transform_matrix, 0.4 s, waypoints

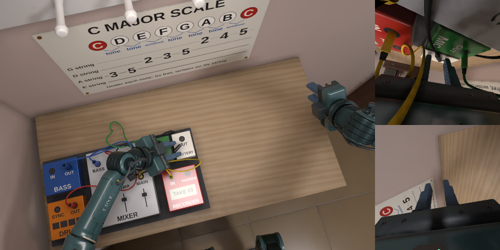R 585 -239 232, 70 1 -71, -70 -12 -70, 26. L 551 163 66, 17 -68 -71, 97 24 0, 28. Base. Camera 347 155 1039, 27 -5 -96, -23 -97 -1
right matrix: 0.094 -0.704 0.704 0.585 -0.993 -0.121 0.011 -0.239 0.077 -0.700 -0.710 0.232; gripper: 0.026
left matrix: -0.165 0.972 0.169 0.551 0.692 0.236 -0.682 0.163 -0.703 0.004 -0.712 0.066; gripper: 0.028
base: 0.000 0.000 0.000

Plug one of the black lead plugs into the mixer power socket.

right matrix: 0.094 -0.704 0.704 0.585 -0.993 -0.121 0.012 -0.239 0.077 -0.699 -0.710 0.231
left matrix: -0.165 0.971 0.170 0.551 0.692 0.237 -0.682 0.162 -0.703 0.005 -0.711 0.057
